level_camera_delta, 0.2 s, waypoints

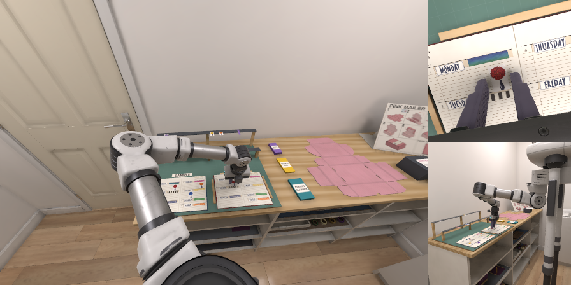R 101 600 436, -1 98 19, 100 -1 9, 29. Base. Camera 1477, 0 63 78, 100 0 0

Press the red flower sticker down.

R516502513489500496500 B500500500
